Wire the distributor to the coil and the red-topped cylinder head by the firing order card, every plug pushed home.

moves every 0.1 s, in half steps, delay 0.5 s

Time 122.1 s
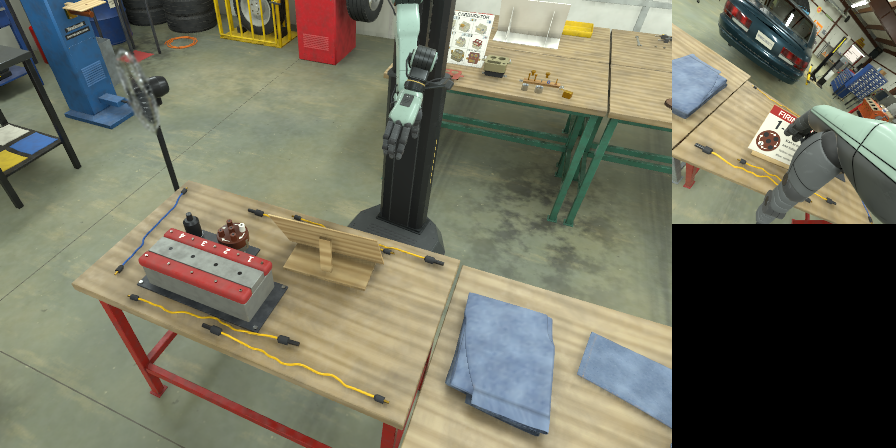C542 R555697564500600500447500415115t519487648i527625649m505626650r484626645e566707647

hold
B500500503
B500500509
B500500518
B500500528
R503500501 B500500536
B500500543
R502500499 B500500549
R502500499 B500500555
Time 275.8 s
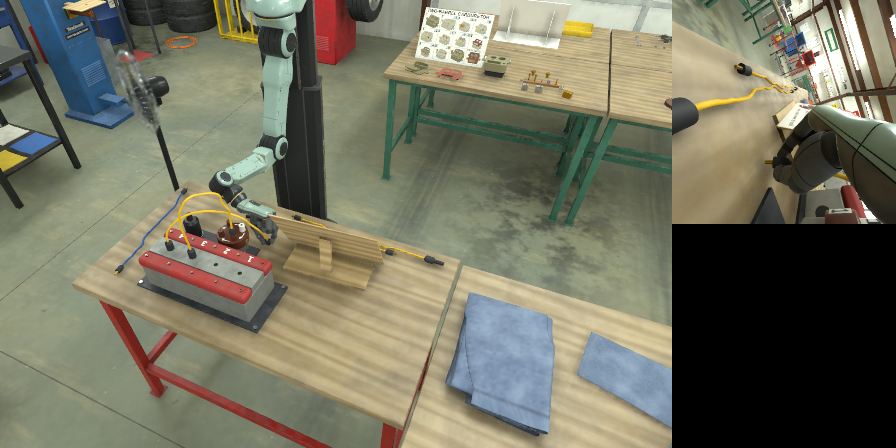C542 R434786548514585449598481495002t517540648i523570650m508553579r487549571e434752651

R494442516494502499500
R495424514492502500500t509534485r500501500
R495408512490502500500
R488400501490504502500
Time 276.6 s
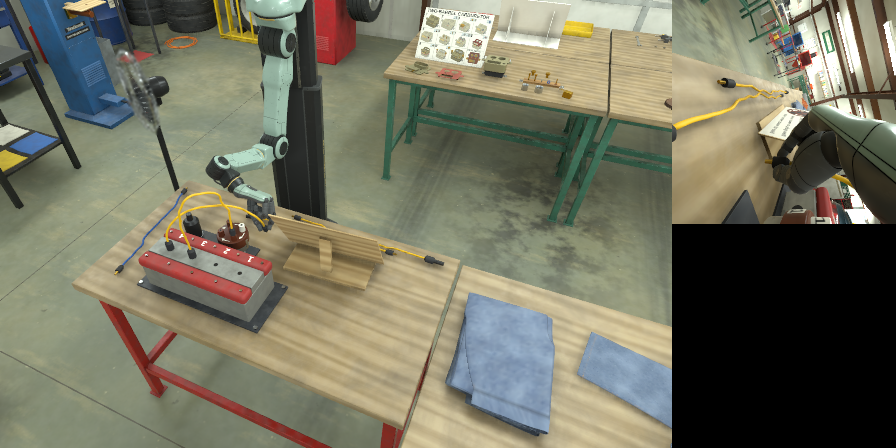C542 R433769552514581443598480495003t519540648i523571650m508555576r486552567e434753653

R432430467488508509500
R418446468488510511500
R413468469488512511500t510535485i505468485
R419508472489512513500
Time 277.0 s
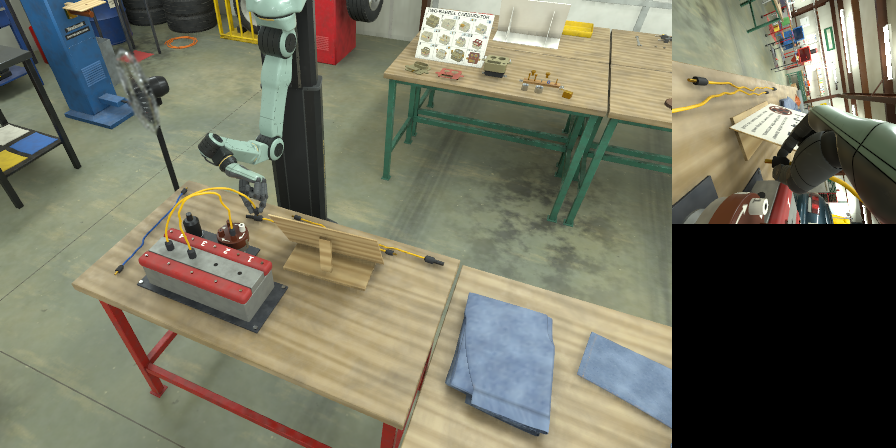C542 R427747549509576436598483493003t519540648i523571650m508555576r486552567e430751648

R436544474491514514500
R468560477495512514500
R497560480498508511500
R509548486499506506500t504535485
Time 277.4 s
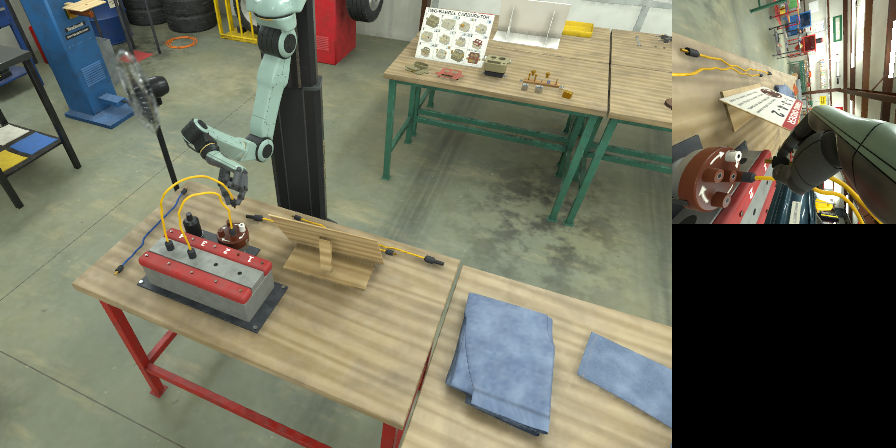C542 R410733541499571429599489488003t519540648i523571650m508555576r486552567e420745638

R510532491499504504500
R506516499
hold
hold
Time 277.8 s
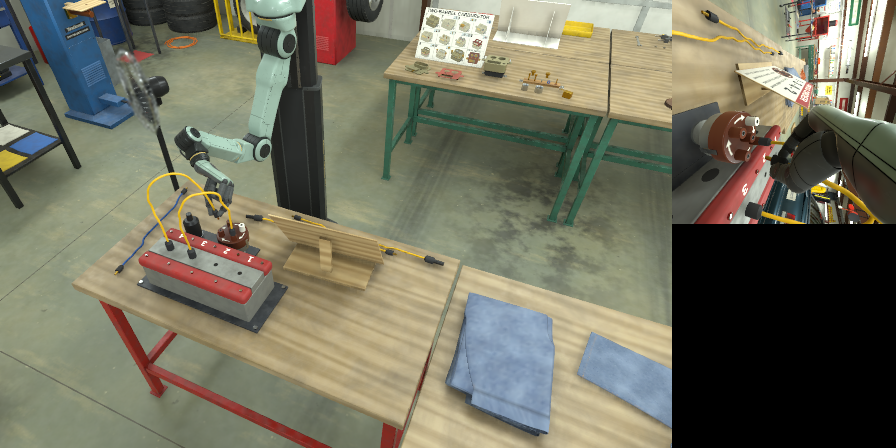C542 R398742536487566426598497480004t524540648i521571650m508554576r486552567e418745639

Rt502535485
hold
hold
hold
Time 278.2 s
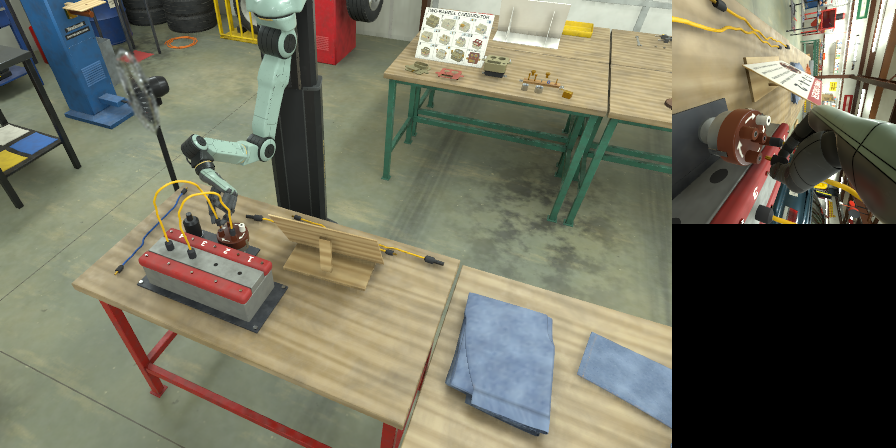C542 R400748534483566427597500478004t524540648i521571650m508554576r486552567e422747641

hold
hold
hold
hold
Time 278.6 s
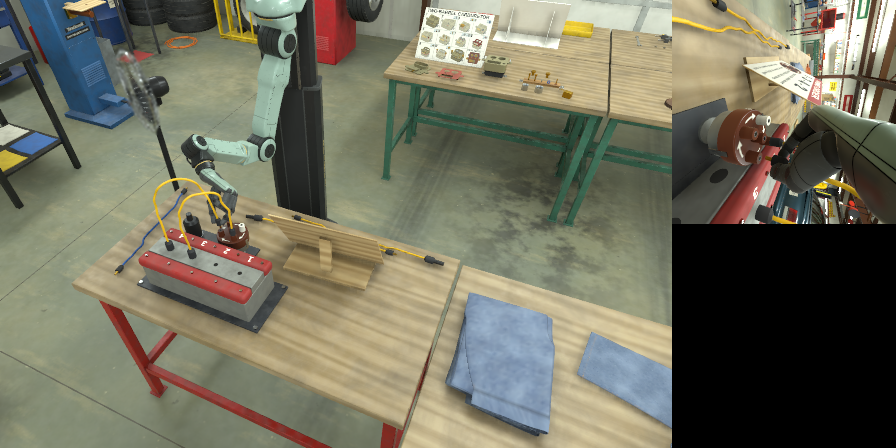C542 R400748534483566427597500478004t523540648i521571650m508554576r486552567e422747641

R500508498499500506500
R501514498499500513500
R502510500
hold
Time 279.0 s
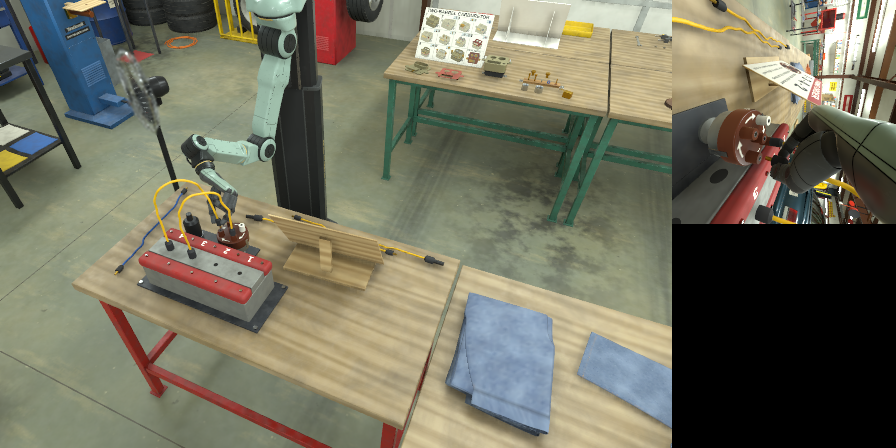C542 R400748534483566427597500478004t522540648i521571650m508554576r486552567e422747641

hold
Rt502534485
hold
hold
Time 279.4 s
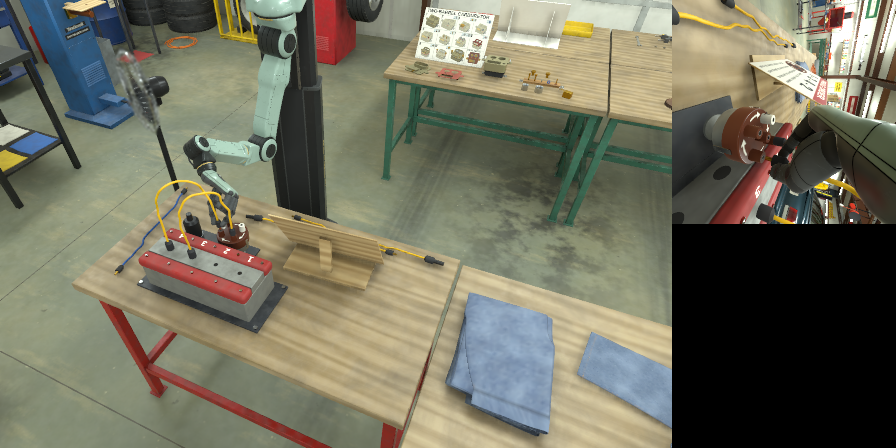C542 R400750534480564426597505478004t522540648i521571650m508554576r486552567e423748642

hold
hold
R500502498
R498504499
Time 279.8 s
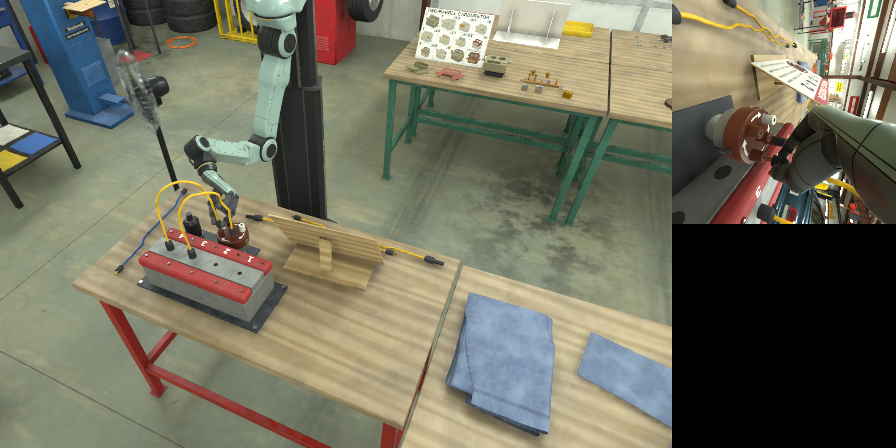C542 R400750534480564426597505478004t522540648i521571650m508554576r486552567e423748642

R498506500
R500506500
R500508500
R500508500
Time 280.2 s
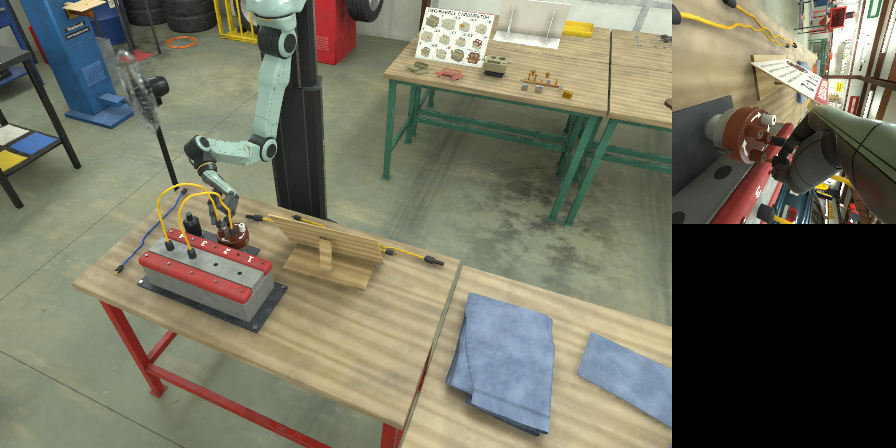C542 R400750534480564426597505478003t520540648i521571650m508554576r486552567e423748642

hold
hold
hold
hold
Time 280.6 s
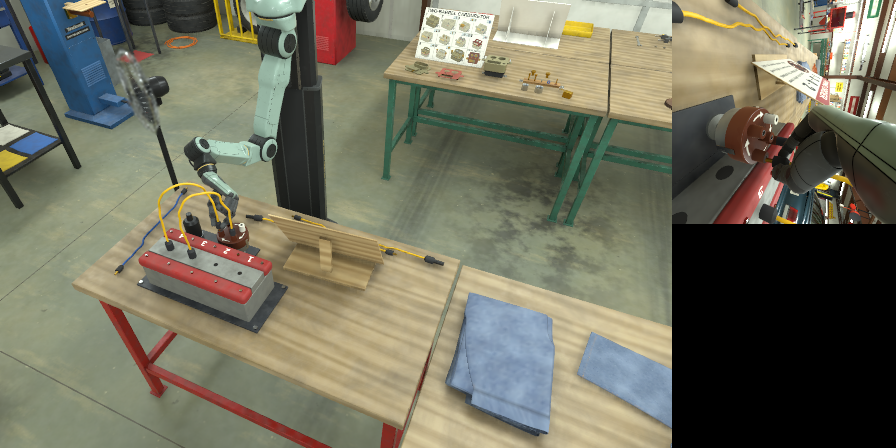C542 R399751533480564426597505478003t519540648i521571650m508554576r486552567e424748642

Rt508533486i507467484
hold
R498500499
R498496500
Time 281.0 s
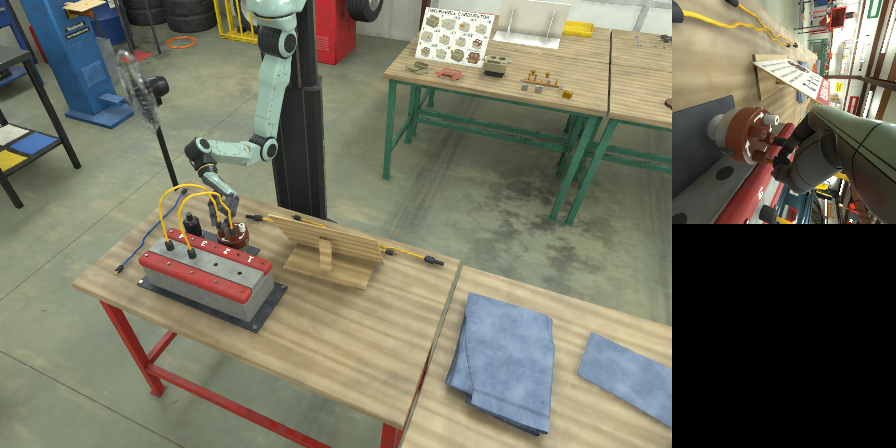C542 R400751534480564426597505478003t518541648i521571650m508554576r486552567e424748643

R498496500501500494500
R498496500499500486500
R499496502496500484500
R497498503496500484500
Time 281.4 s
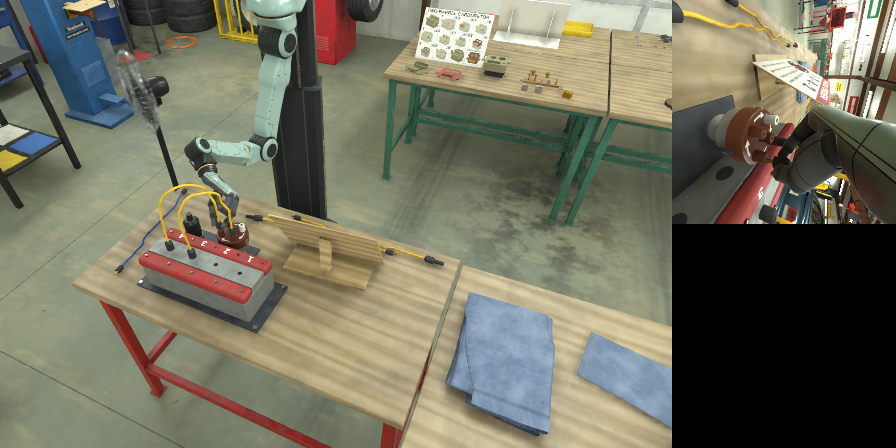C542 R400751534480564426597505478003t518540648i521571650m508554576r486552567e424748643

hold
hold
hold
hold
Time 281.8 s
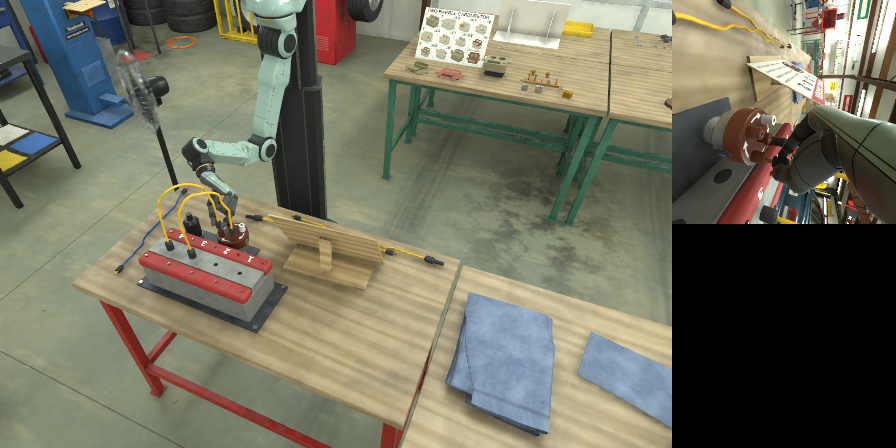C542 R399750534484565426597498477003t519540648i521571650m508554576r486552567e423748642

hold
hold
hold
hold
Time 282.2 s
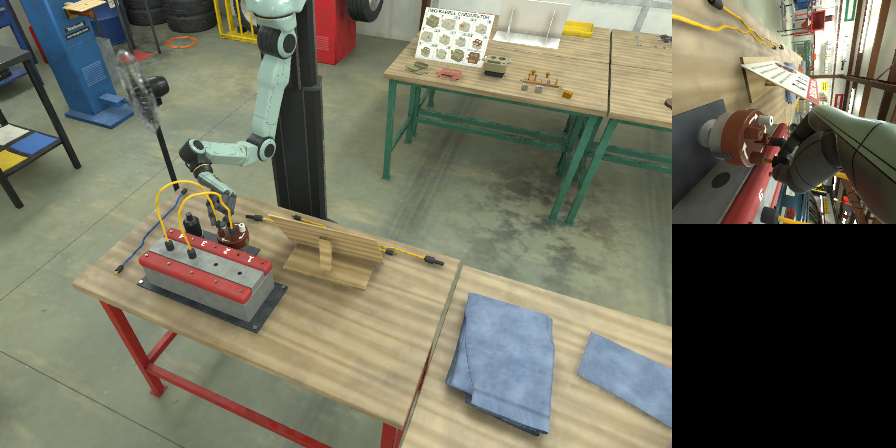C542 R399750534487565425597493478003t519540648i521571650m508554576r486552567e422748643

hold
R502502501
hold
R502502500
R500504500
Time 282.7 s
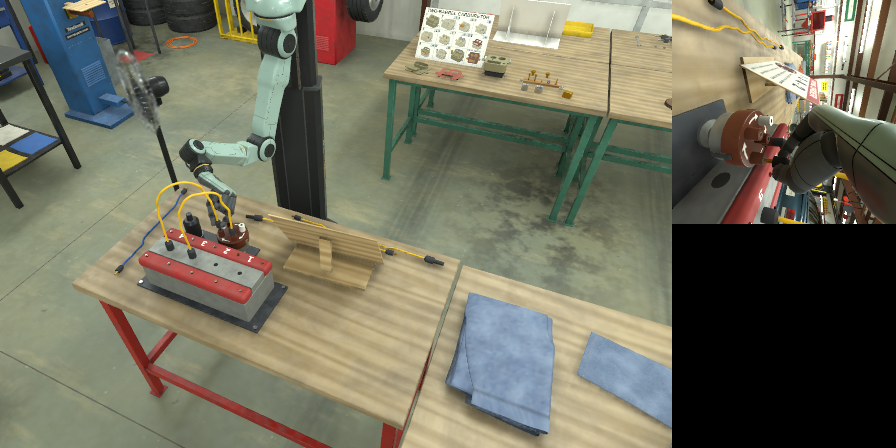C542 R399750534487565425597493478003t519540648i521571650m508554576r486552567e422748643

R500508500
R500508500t508534485
R500506500
hold
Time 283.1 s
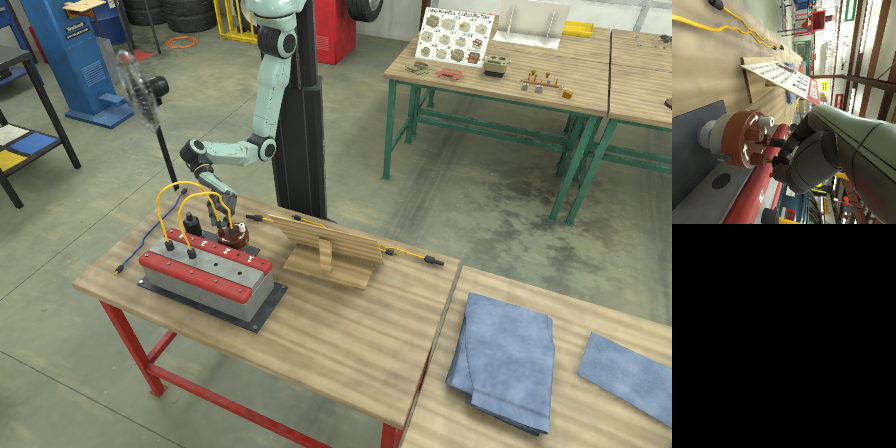C542 R399751534487565425597493478003t519540648i521571650m508554576r486552567e422748643

hold
R500506500
R500508500501500498500
R500512500501500496500
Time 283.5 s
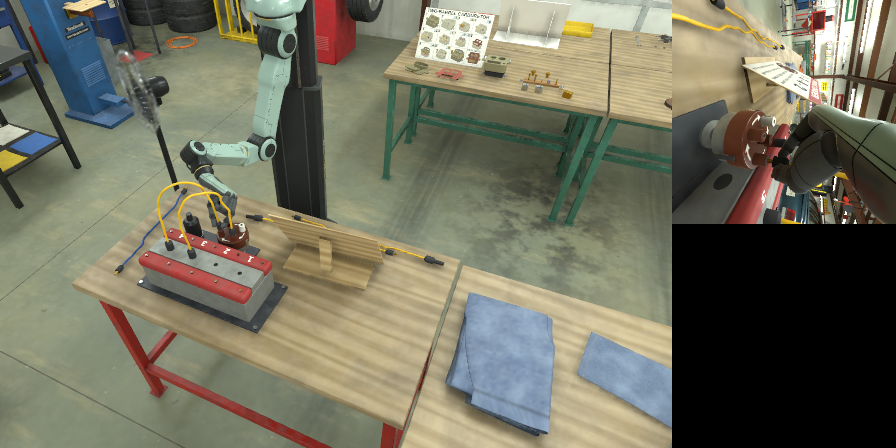C542 R399752534487565425597493478003t519540648i521571650m508554576r486552567e423748644

R500516500501500494500
R498516500499500494500
R498518500498500492500
R498520499500500492500
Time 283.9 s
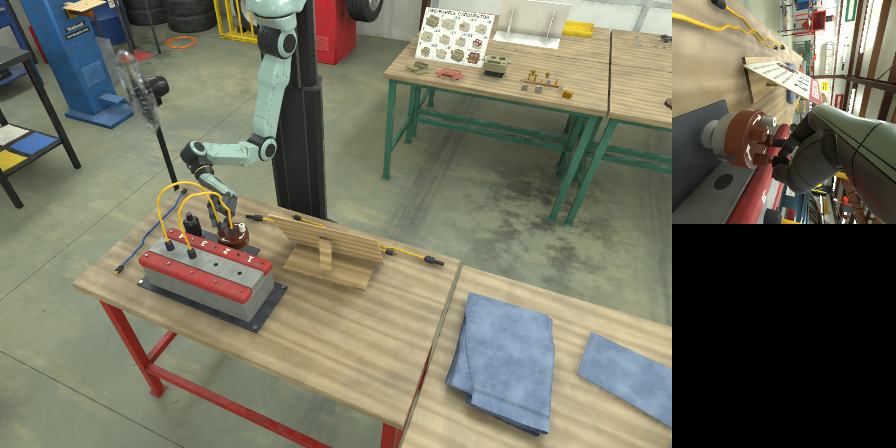C542 R399752534487565425597493478003t519540648i521571650m508554576r486552567e423748644

R498524499502500491500
R500526498
R500526498t512533486
Rt507533486i507466484
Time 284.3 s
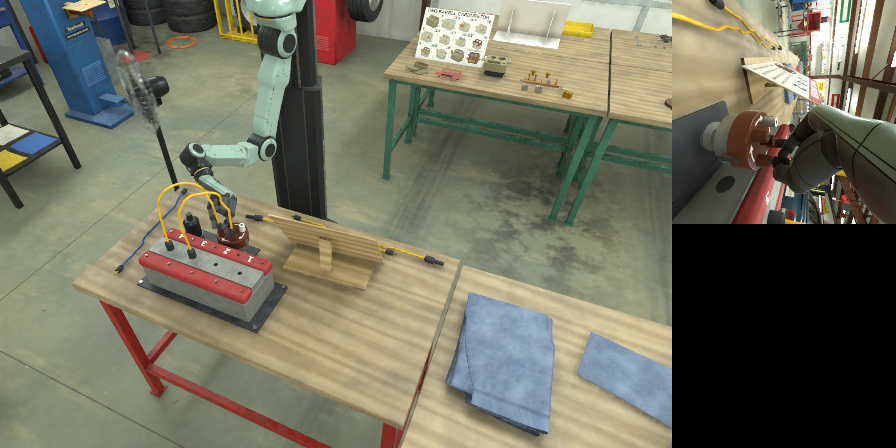C542 R399754534490564424597489478003t518541648i521571650m508554576r486552567e423748644

R500522498
hold
hold
R501510498503502505500
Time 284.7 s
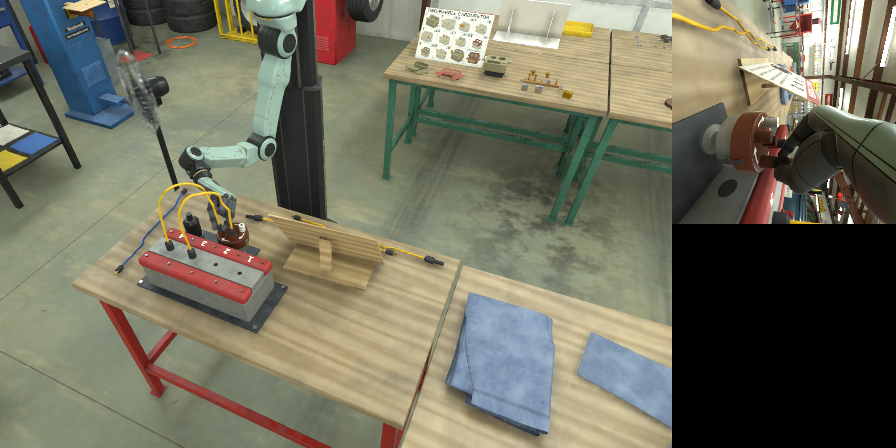C542 R399755534493564423596484478003t516541647i521571650m508554576r486552567e422748645

R501500498504502509500
R501498498505500511500
R501496498505500511500
hold
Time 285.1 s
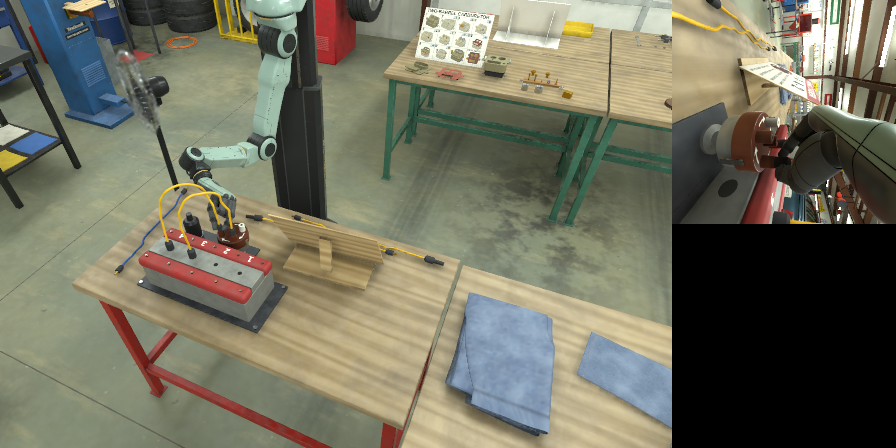C542 R399755534493564423596484478002t515542647i521572650m508554576r486552567e422748645

hold
R500498500
hold
Rt504534485
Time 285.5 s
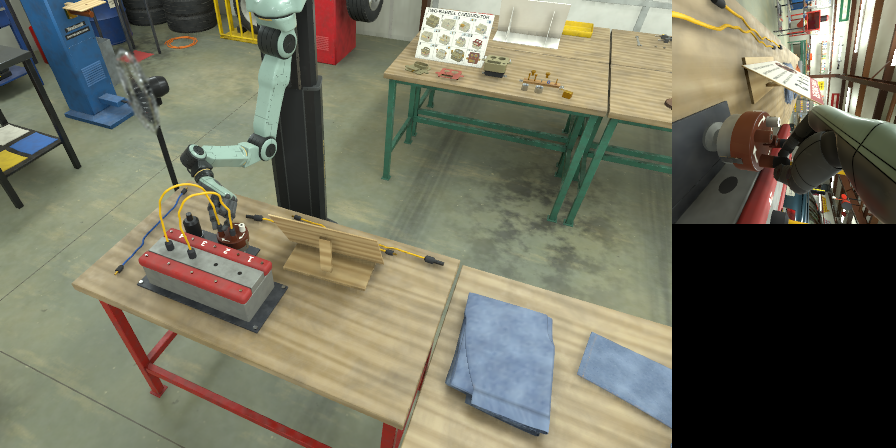C542 R399755534489565425597491477003t517541648i521571650m508554576r486552567e423749645

hold
Rt503526490i505474489
R500500500t501509497i502491497
R500502500t500499500i500501500
hold
R500500502
R501494506t501500500i499500500
R502488510t500498500i499502500
R502478518t501493500i499507500m500498503r500498503
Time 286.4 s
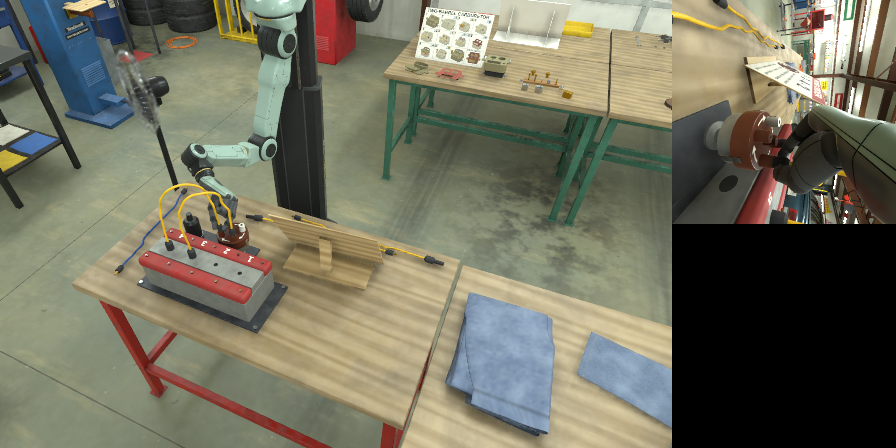C542 R399755534488565425597492477004t518540648i522572650m508554576r486552567e423748644

R502470526500500498500t501491500i499509499m500499504r500497507
R500466533500510490500t501494501i499507500m500499509r500497508
R492468537499524478500i500503500m500501506r500498507
R483468539497534470500m500500503r500500505
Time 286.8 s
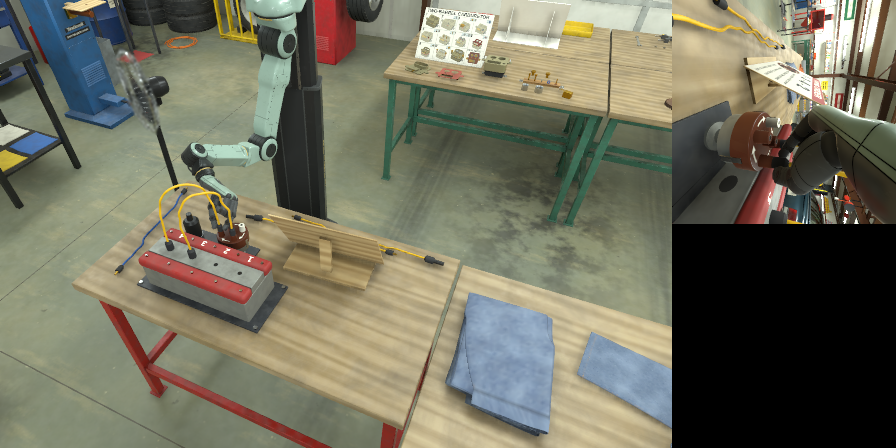C542 R400754535487565425597492477007t518538648i521574650m508554576r486552567e423748645

R470468538498540466500t501500500m500500503r500500504
R460474530500544465500
R453482517500544465500
R447488509498546466500m499500503
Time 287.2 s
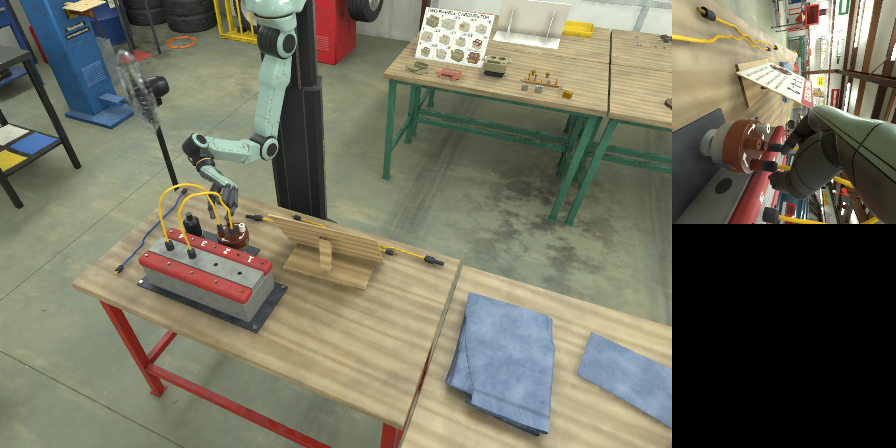C542 R400747541487566426595487471019t519530649i520583650m508553583r487549575e424749647

R441494502498546466500
R436498497498546466500
R431502494498546466500m500500501
R427508488498546466500m500500501
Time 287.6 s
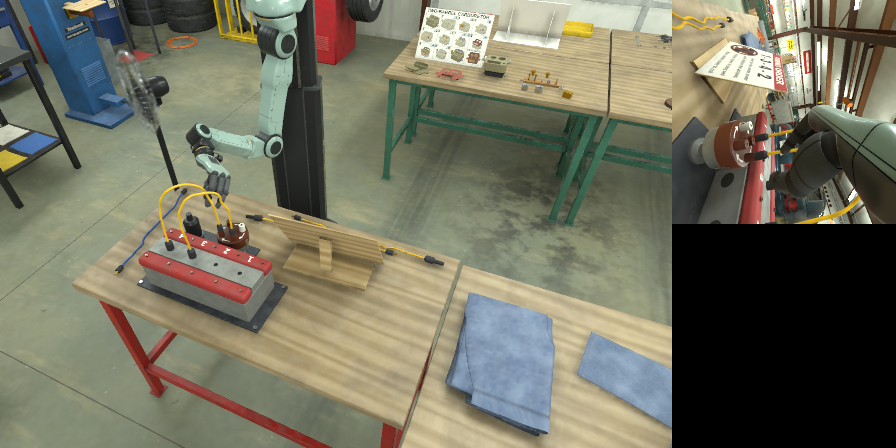C542 R392741549482569430575464444019t519530649i520583650m508553586r487548579e428752656

R424512485498546467500
R422518484498546467500
R422520484496546466500
R422524482494548466500
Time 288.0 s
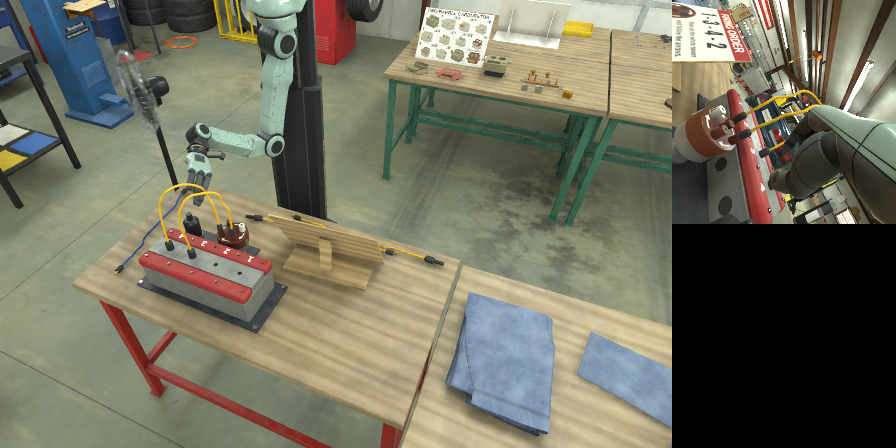C542 R378740549479574437539447425019t520530649i520583650m508553589r487548580e429753659

R419528480495548468500
R419534478495546468500
R419536478494546466500
R421538478492546467500
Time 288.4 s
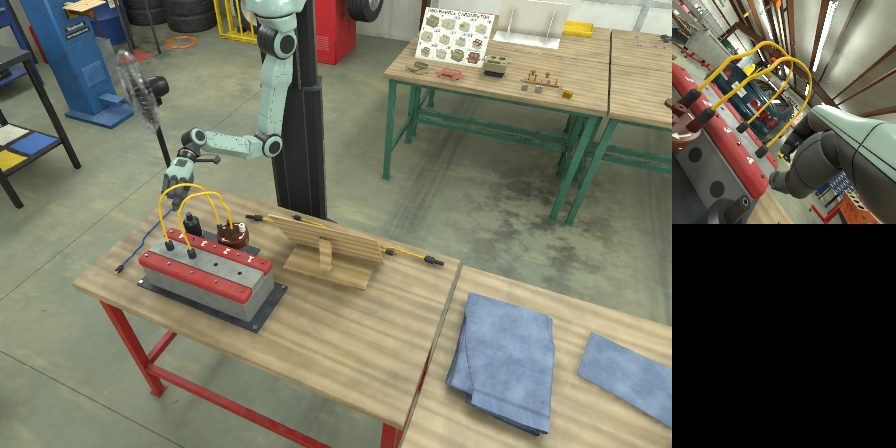C542 R361743547479580443496441419019t520530649i520583650m508552589r487548580e427752658

R425540479493546469500
R429544480493544469500
R435544478491544469500
R440546479491544471500
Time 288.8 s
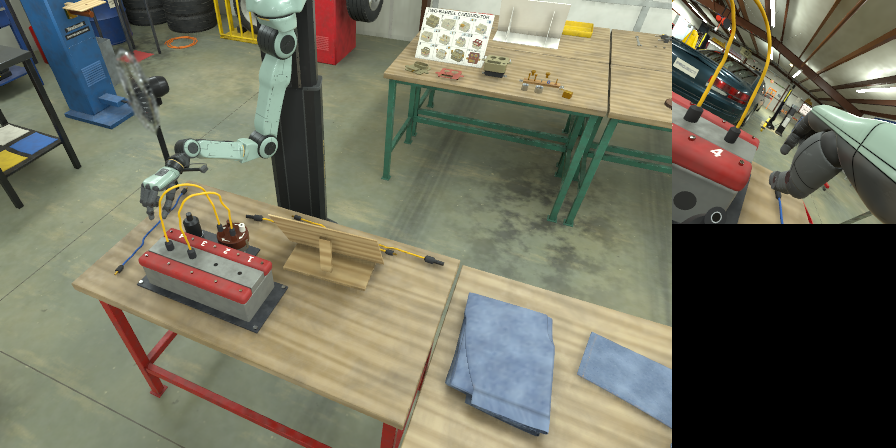C542 R344750542482582446453445431019t520530649i520583650m508552589r487548580e423751653

R446546480492542473500
R453546482490542474500
R459546483489544472500
R467546481492544473500
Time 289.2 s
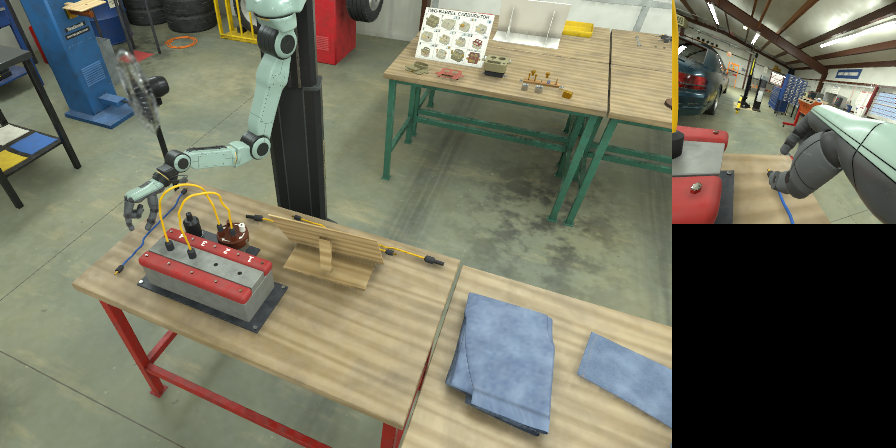C542 R327759538486583446421458456019t520530649i520583650m508552589r487548580e416747646

R473546482492542475500
R482540486491538478500
R489532490491532481500
R494522493495524489500
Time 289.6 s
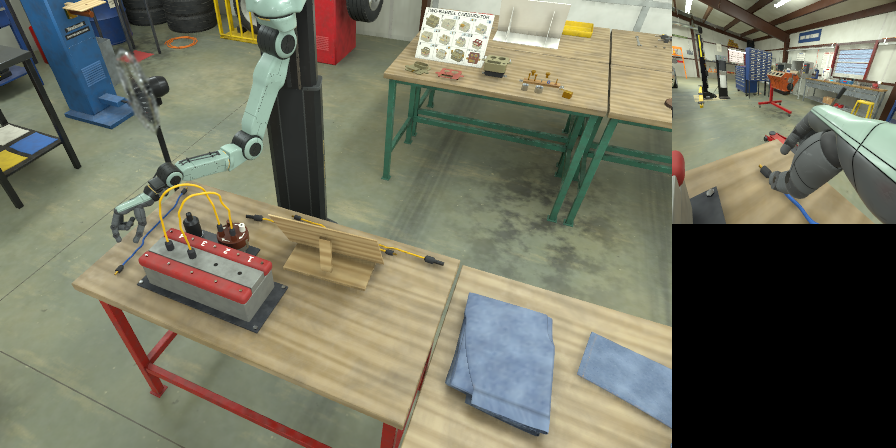C542 R315769534487581443404475487019t520530649i520583650m508552589r487548580e410742638

R499516496498516492500
R501508498499508496500
hold
hold
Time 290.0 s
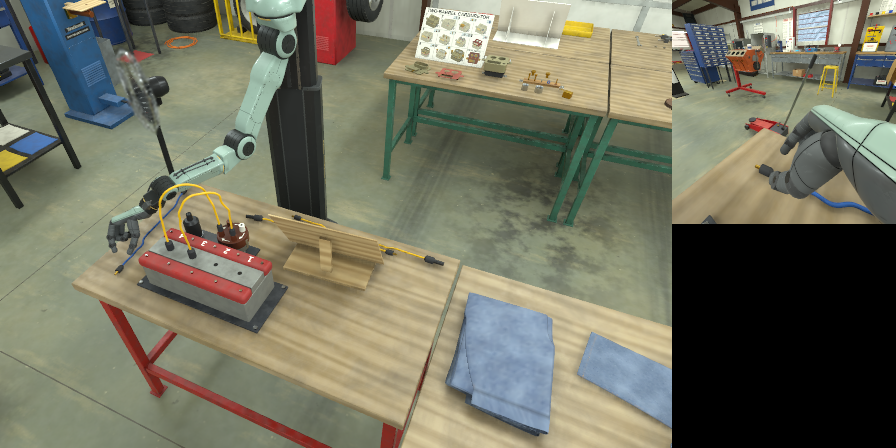C542 R310778530485579441402495518019t520530649i520583650m508552589r487548580e406735629

R497512486
R494524473501500498500
R491528471
R492528475500502500500
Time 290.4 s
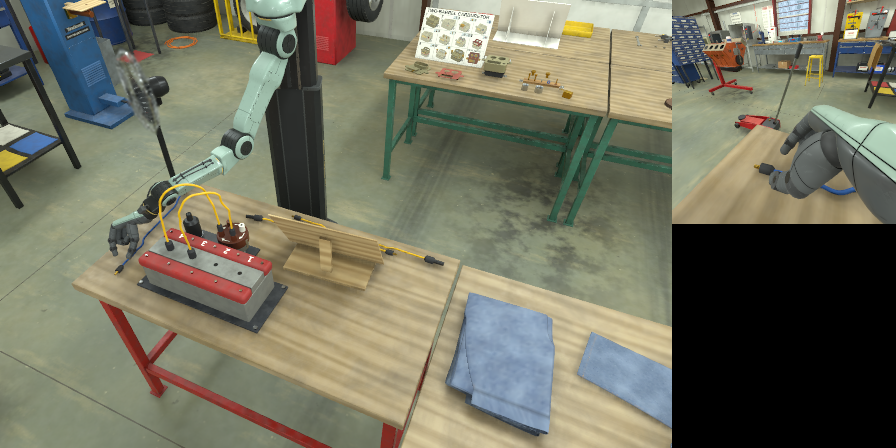C542 R309781530483578440404500528019t520530649i520583650m508552589r487548580e404732625

R496524482
R497518488
R499514494
R499508496
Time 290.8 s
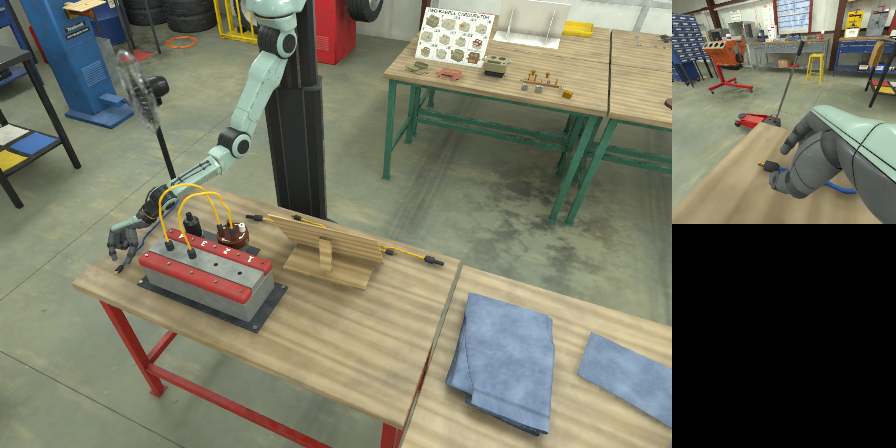C542 R308785526483579441404501528019t520530649i520583650m508552589r487548580e402729621

R502506500
R502508500502500500500t499500500
hold
Rt498500500i499499500
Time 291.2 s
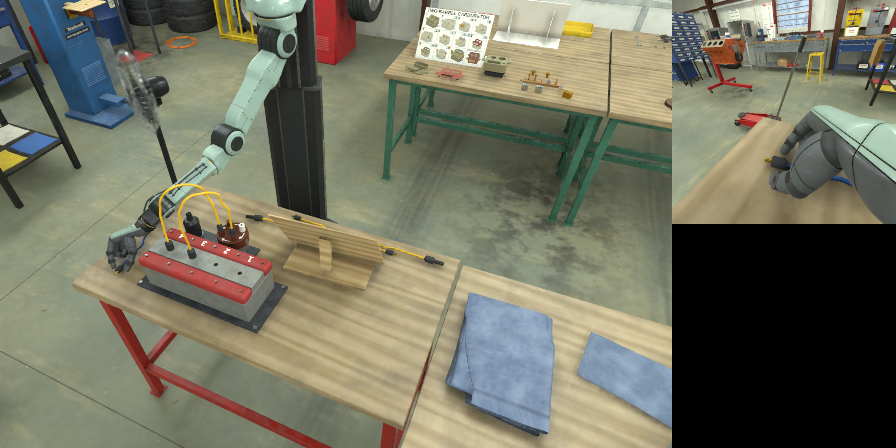C542 R307790522483579441404500529019t520530649i520583650m508552589r487548580e398721615

hold
hold
R500504500
Rt498499500
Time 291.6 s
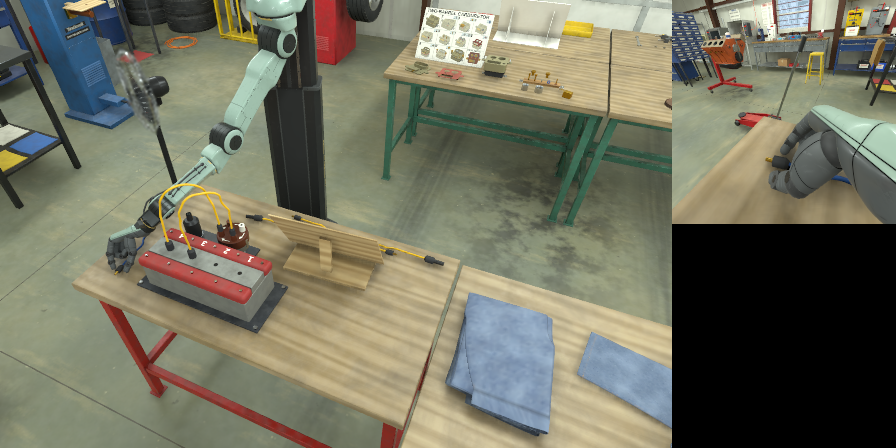C542 R307790522483579441404501528018t521530649i520583650m508552589r487548580e397720614

R502502501
R502502501
hold
Rt498499500
Rt498501500i500498500
Rt499505500i500495500
Ri501494500
